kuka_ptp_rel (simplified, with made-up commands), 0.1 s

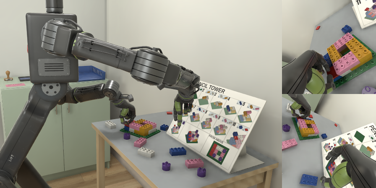R joints 76 42 -96 88 104 -43 -40, 500 -120 140, 0 0 -100, 27 96 0, 47, tips 15 16 124, 24 77 125, 7 78 125, -10 40 66, -22 39 60. L joints -6 13 -36 118 -29 -96 69, 341 149 34, -1 0 -100, -79 -61 1, 3, tips 18 -33 106, 19 -58 107, 6 -43 74, -10 -40 66, -21 -40 59. Torso joints 472. Base. Camera 68 -1175 549, 24 94 -26, 97 -24 3

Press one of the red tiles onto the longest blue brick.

R: GRIP(46.5)
L: GRIP(0.0)
L: SET_thumb({thumb_x 1.1, thumb_y -7.3, thumb_z -4.6})
L: SET_index({index_x 1.6, index_y 6.1, index_z -3.3})
L: SET_middle({middle_x 0.0, middle_y 0.0, middle_z -2.9})
L: SET_ring({ring_x 0.0, ring_y -0.4, ring_z -2.8})
L: SET_little({little_x -0.2, little_y 0.1, little_z -2.4})
